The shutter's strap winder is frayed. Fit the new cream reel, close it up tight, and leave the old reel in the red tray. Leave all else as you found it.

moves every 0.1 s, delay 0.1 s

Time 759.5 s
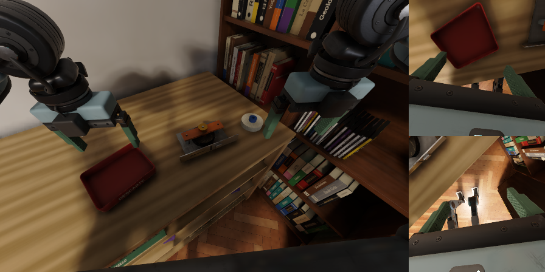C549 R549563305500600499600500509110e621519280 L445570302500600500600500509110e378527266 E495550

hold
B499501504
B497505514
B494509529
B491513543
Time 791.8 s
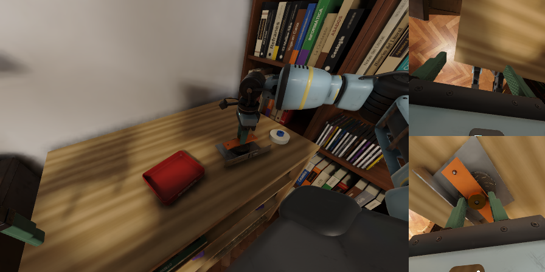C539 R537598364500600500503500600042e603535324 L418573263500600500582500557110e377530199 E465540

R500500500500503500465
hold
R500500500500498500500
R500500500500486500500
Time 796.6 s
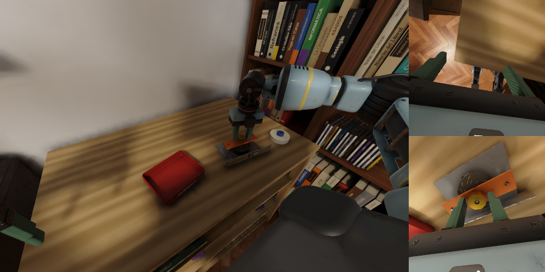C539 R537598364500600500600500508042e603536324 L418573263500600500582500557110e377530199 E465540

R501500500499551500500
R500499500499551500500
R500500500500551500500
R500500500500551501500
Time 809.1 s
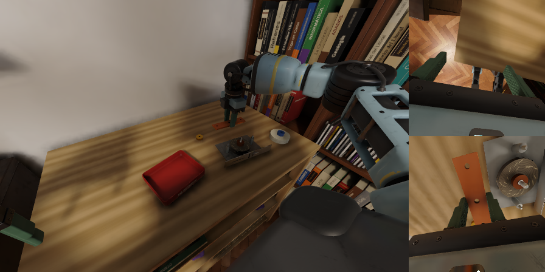C539 R527595386500600499541500409036e584532332 L418573263500600500582500557110e377530199 E465540

R495535508
R499530502
R500520501
R500513500
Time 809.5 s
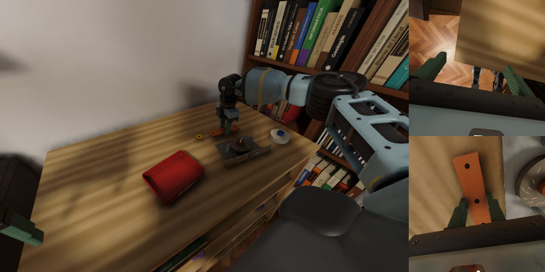C539 R525608390500600500541500409036e577538335 L418573263500600500582500557110e377530199 E465540

R500509500
R500505499
hold
hold
R500501500
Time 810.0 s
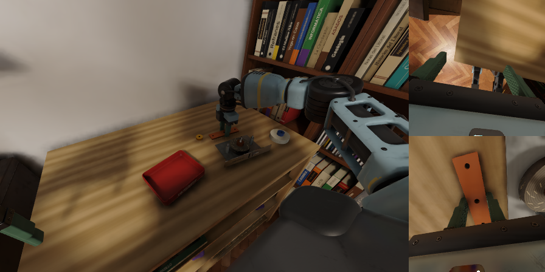C539 R525611390500600500541500409036e577540335 L418573263500600500582500557110e377530199 E465540

R500501500500500500516
hold
hold
hold
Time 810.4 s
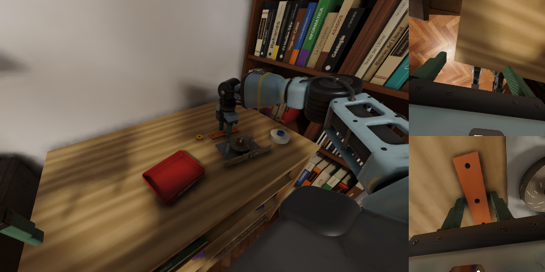C539 R525611390500600500541500409052e577540335 L418573263500600500582500557110e377530199 E465540

hold
R500496500
R500489499
R501475499500500500500
R503466496500500500494e507483498
R507463487e515480495
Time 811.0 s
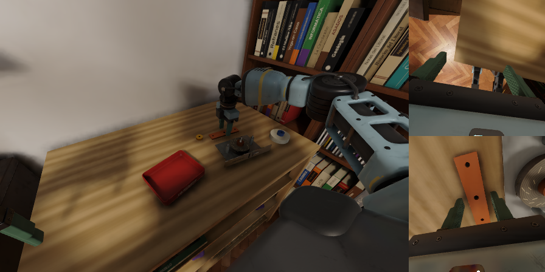C539 R525606389500600500541500409052e577538334 L418573263500600500582500557110e377530199 E465540

R512467477
R517478468
R520489462
R520496462
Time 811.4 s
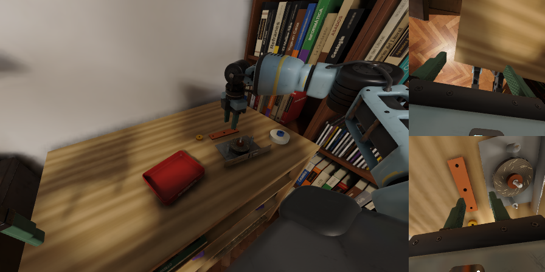C539 R529593380500600500541501409046e588532331 L418573263500600500582500557110e377530199 E465540

R517499465
R512501475
R508501485
R504500493
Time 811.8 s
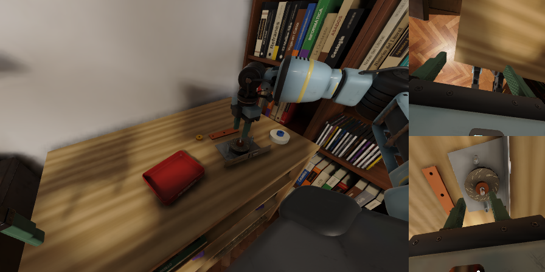C539 R536592366499600501541501409046e602534325 L418573263500600500582500557110e377530199 E465540

hold
hold
hold
R500505500
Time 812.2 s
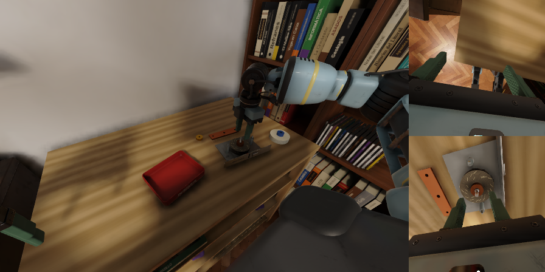C539 R538592364500600500541500409046e604534324 L418573263500600500582500557110e377530199 E465540

R500510500
R500516500
R500521500
R500521500
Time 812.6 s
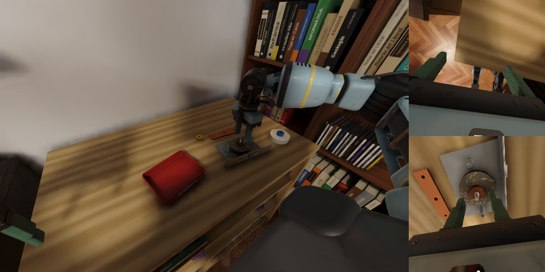C539 R538597364500600500541500409046e603535324 L418573263500600500582500557110e377530199 E465540

R500518500
R500513500e497500501
R500509500
hold
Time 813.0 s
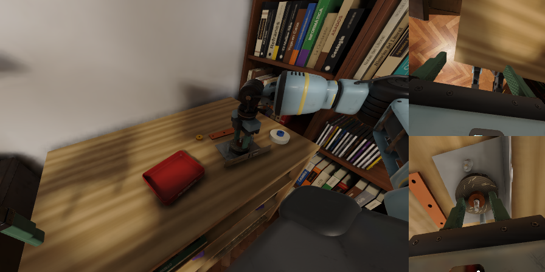C539 R538604364500600500541500409046e603537325 L418573263500600500582500557110e377530199 E465540

hold
R500500500500500500460
R500500500500500500460
R500500500500500500460
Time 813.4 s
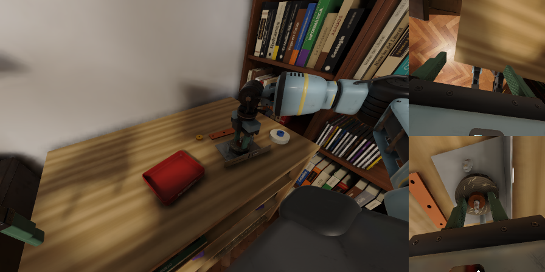C539 R538604364500600500541500409035e603537325 L418573263500600500582500557110e377530199 E465540

hold
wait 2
R500494500
R500486500
R500476500
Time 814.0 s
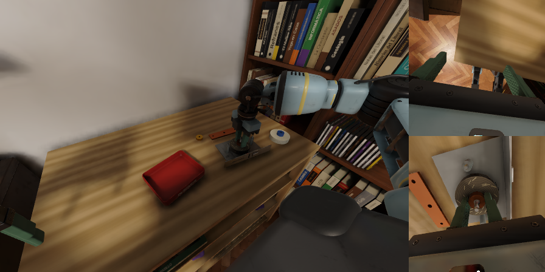C539 R538603364500600500541500409030e603537325 L418573263500600500582500557110e377530199 E465540

R500470500
R499467500
R498469499
R492474495
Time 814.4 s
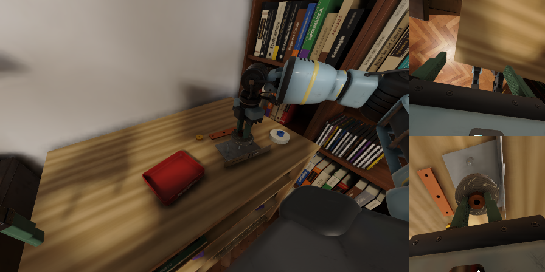C539 R537590364500600500541500409030e603534324 L418573263500600500582500557110e377530199 E465540

R483481490e489487504
R471490484e483487507
R461499478
R457504475
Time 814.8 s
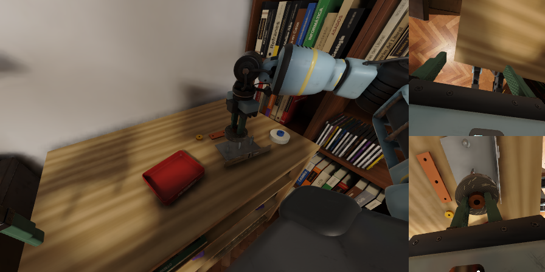C539 R528583359500600500541500409030e599529326 L418573263500600500582500557110e377530199 E465540

R456505474
R456504474
R456504474e463493510
R456505475e461491508
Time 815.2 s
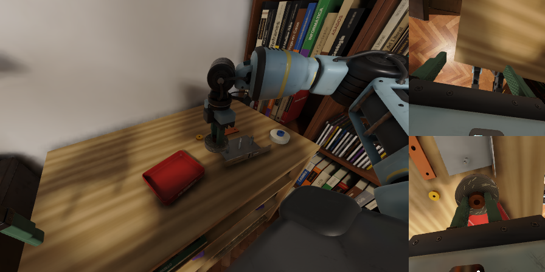C539 R509585348500600500541500409030e586527331 L418573263500600500582500557110e377530199 E465540

R456506475e458494507
R456506475e457496505
R456505475e457497503
R459505476e460499501
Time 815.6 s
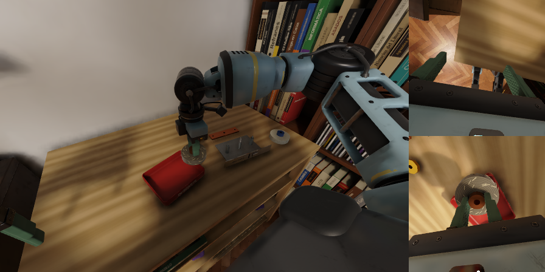C539 R489588337500600500541500409030e568524334 L418573263500600500582500557110e377530199 E465540

R463505479e462500499
R473504485e472500498
R484502491e483499498
R493501496
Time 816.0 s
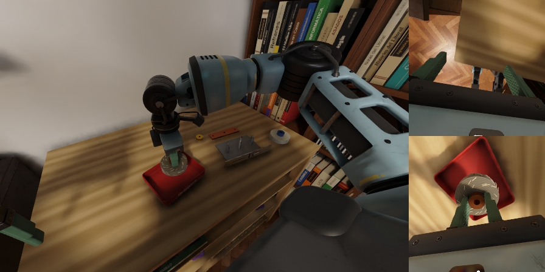C539 R475590329500600500541500409030e553524333 L418573263500600500582500557110e377530199 E465540

hold
R500499500
hold
R501500500
R501505501
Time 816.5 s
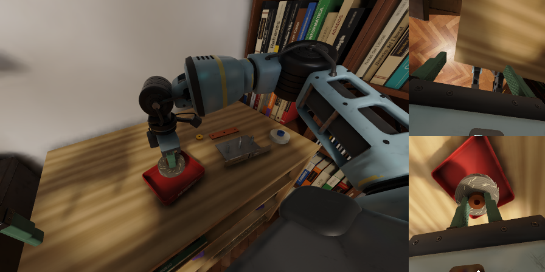C539 R474590328500600500541500409030e551523333 L418573263500600500582500557110e377530199 E465540

R502511502
R502520502
R501526501
R500524500
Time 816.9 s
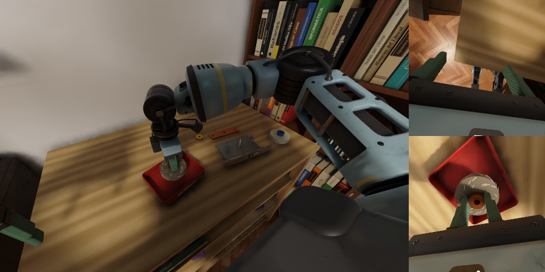C539 R475597329500600500541500409030e551526334 L418573263500600500582500557110e377530199 E465540

R500517500
R500511500
R500507500
R500504500
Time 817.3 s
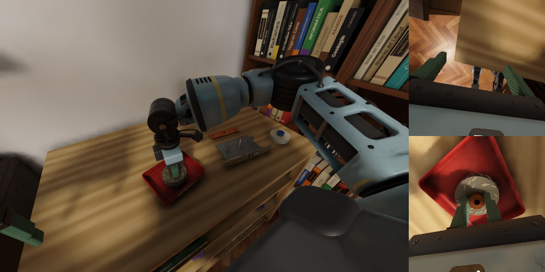C539 R475604329500600500541500409030e550530335 L418573263500600500582500557110e377530199 E465540

hold
hold
R500502500499500499517
hold
R500502500500500500500
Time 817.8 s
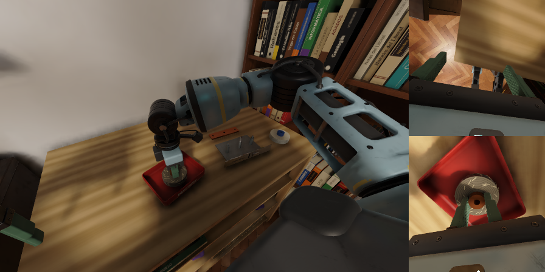C539 R475604329500600500541500409032e550531335 L418573263500600500582500557110e377530199 E465540

hold
R501495500
R500489500
R502480501e504486498
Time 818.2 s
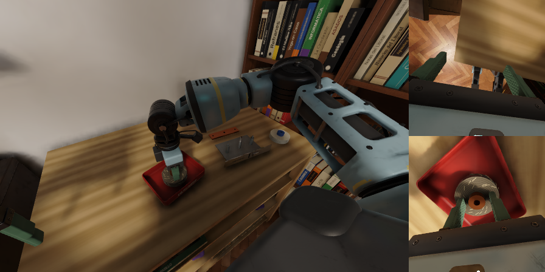C539 R475604329500600500541500409047e550531335 L418573263500600500582500557110e377530199 E465540

R507470503
R518470508
R532482515
R543493521
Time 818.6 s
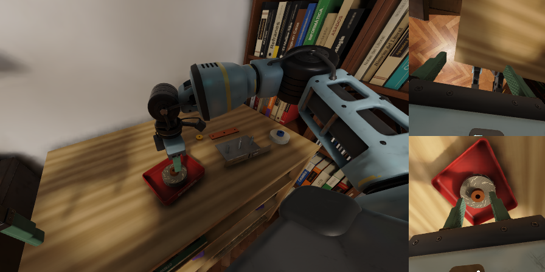C539 R479593331500600500541500409047e555525334 L418573263500600500582500557110e377530199 E465540

R548498523
R549500523e548503495
R549500523
R549500523
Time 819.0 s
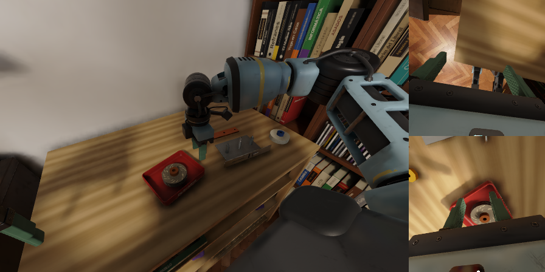C539 R499591340500600500541500409047e575526333 L418573263500600500582500557110e377530199 E465540

R550500524
R550500524
R549500524e537509485
R549500524e533506484
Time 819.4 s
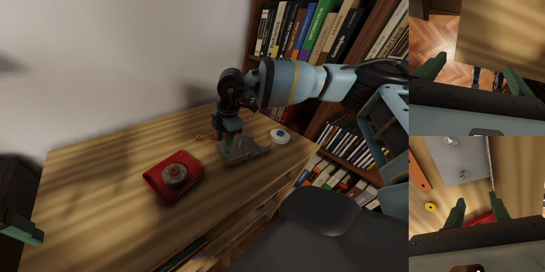C539 R520591350500600500541500409047e594531328 L418573263500600500582500557110e377530199 E465540

R549500524
R549500523
R549500523
R550500524
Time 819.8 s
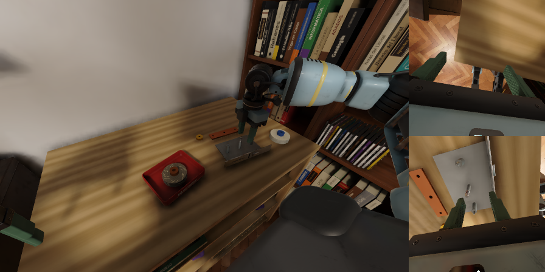C539 R542591360500600499541500409047e608534321 L418573263500600500582500557110e377530199 E465540

R549500524
R549500523
R549500524501500499500
R548500523
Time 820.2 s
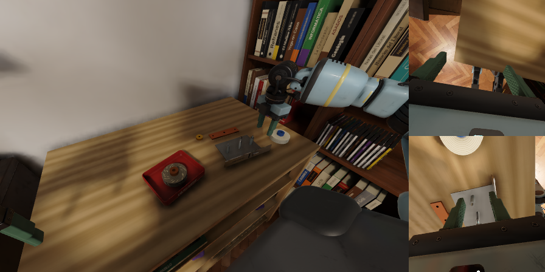C539 R563591370499600499541499409047e616539315 L418573263500600500582500557110e377530199 E465540

R546500522
R538500518
R525500512
R513500507
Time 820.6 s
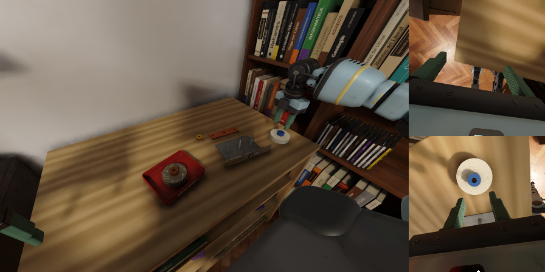C539 R583591380500600500541500409047e619541312 L418573263500600500582500557110e377530199 E465540

hold
hold
hold
R500500500
